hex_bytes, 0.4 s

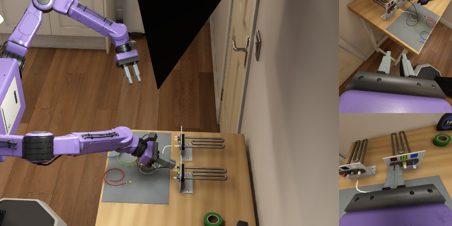R 44 1337 1387, 86 52 -3, -3 -1 -100, 2. L -113 1259 1805, 34 67 -66, -89 1 -45, 28. Camera 2205, 2 62 78, 100 -3 0

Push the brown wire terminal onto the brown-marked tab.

83680785780681D807FF3803801802800800800B4B
